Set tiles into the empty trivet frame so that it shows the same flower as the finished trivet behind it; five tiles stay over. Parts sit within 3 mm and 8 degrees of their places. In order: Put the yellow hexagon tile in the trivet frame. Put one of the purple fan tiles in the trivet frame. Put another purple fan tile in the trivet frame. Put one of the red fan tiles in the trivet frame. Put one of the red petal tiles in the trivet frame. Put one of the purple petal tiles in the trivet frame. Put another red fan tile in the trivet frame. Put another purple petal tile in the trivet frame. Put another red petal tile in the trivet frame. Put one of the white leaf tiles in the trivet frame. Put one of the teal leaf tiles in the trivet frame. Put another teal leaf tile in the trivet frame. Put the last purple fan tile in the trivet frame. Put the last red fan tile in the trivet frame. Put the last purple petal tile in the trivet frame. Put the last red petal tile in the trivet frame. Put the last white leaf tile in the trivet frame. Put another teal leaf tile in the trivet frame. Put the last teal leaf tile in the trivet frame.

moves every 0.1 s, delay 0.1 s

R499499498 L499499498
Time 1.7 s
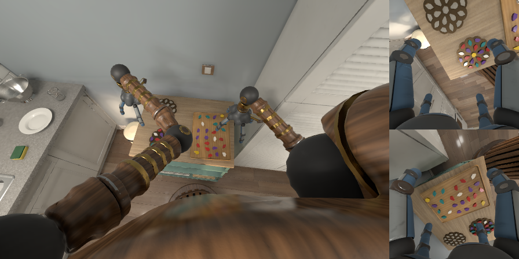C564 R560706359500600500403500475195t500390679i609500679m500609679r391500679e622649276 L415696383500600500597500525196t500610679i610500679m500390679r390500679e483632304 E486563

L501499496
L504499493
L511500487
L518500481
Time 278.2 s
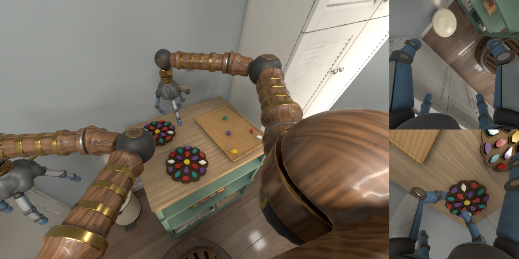C546 R470634419500600501409500458059t500460679i646500658m500539679r364500666e567560379 L354648306500600500585500553196t500610679i610500679m500390679r390500679e457588316 E468546

R532482493r495500496e526490493
R525487494
R515492496r495500496
R506497497r495500496
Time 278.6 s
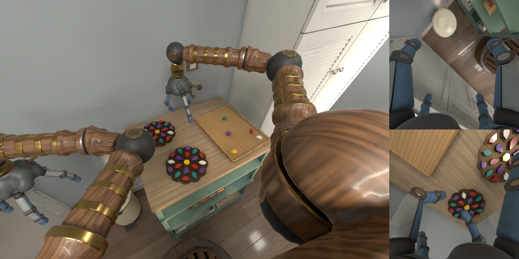C546 R481629417500600500409500458059t500460679i646500658m500539679r361500664e577557377 L353649306500600500585500553196t500610679i610500679m500390679r390500679e456589316 E468546

Rr495500496
Rr495500496
Rr496500496
hold
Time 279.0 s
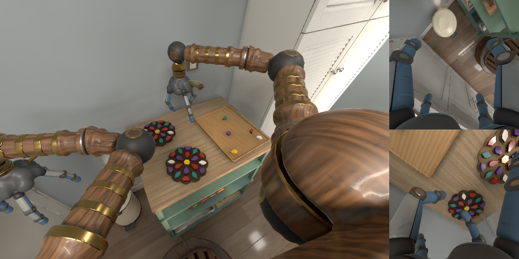C546 R481629417500600500409500458059t500460679i646500658m500539679r356500659e577557376 L354649306500600500585500553196t500610679i610500679m500390679r390500679e457589316 E468546

hold
hold
hold
hold
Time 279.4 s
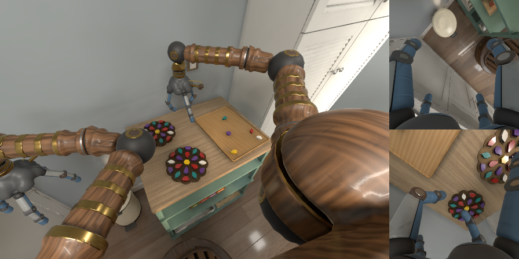C546 R481629417500600500409500458059t500460679i646500658m500539679r354500658e577557376 L354649306500600500585500553196t500610679i610500679m500390679r390500679e456589316 E468546

hold
hold
hold
hold
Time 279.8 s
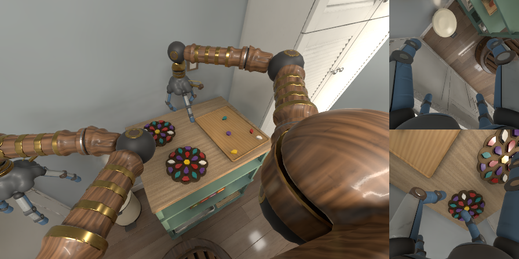C546 R481629417500600500409500458059t500460679i646500658m500539679r354500657e577557376 L354649306500600500585500553196t500610679i610500679m500390679r390500679e456589316 E468546

done
